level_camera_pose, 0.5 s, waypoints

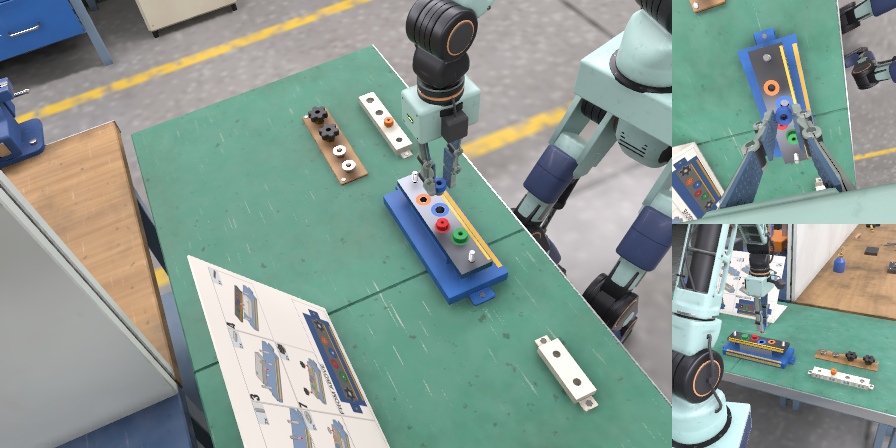R 74 701 631, 0 100 0, 92 0 38, 23. Camera 841, -11 78 62, 99 13 0
R519675408500600500592500538023

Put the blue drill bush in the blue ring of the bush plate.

R519678407500600500592500538000
